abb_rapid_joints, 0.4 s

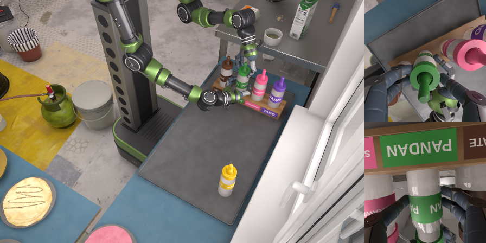R joints -14 6 66 97 -40 155, 517 94 98, -7 97 -21, -100 -7 0, 52, tips 0 -35 145, 12 34 146, -12 34 147. L joints -14 3 113 9 -77 168, 516 99 177, 0 0 -100, 89 -45 0, 46, tips 0 32 145, 12 -31 147, -12 -31 147. Torso joints 694. Base. Camera 892 -894 1137, -36 49 -79, 81 59 -1
T_ROB_R: MoveAbsJ [-13.6,6.1,66.1,97.2,-39.8,155.1], vmax, fine, tool0;
T_ROB_R: g_MoveTo 51.8;
T_ROB_R: Set_thumb [0.0,-34.7,145.2];
T_ROB_R: Set_index [11.5,34.5,146.4];
T_ROB_R: Set_middle [-11.5,33.9,146.8];
T_ROB_L: MoveAbsJ [-13.7,3.2,113.3,8.6,-77.4,168.1], vmax, fine, tool0;
T_ROB_L: g_MoveTo 46.5;
T_ROB_L: Set_thumb [0.0,32.4,145.3];
T_ROB_L: Set_index [11.5,-31.3,146.9];
T_ROB_L: Set_middle [-11.5,-30.9,146.9];
Set_torso [693.5];
Set_base [0.0,0.0,0.0];

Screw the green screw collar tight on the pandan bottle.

T_ROB_R: MoveAbsJ [-13.5,6.0,66.2,97.1,-39.8,155.2], vmax, fine, tool0;
T_ROB_R: g_MoveTo 33.3;
T_ROB_R: Set_thumb [0.0,-10.2,138.1];
T_ROB_R: Set_index [11.5,14.4,142.3];
T_ROB_R: Set_middle [-11.5,14.3,142.7];
T_ROB_L: MoveAbsJ [-13.7,3.0,113.4,8.2,-76.9,169.1], vmax, fine, tool0;
T_ROB_L: g_MoveTo 28.2;
T_ROB_L: Set_thumb [0.0,16.8,141.6];
T_ROB_L: Set_index [11.5,-17.1,143.6];
T_ROB_L: Set_middle [-11.5,-17.5,143.5];
Set_base [0.0,0.2,0.0];
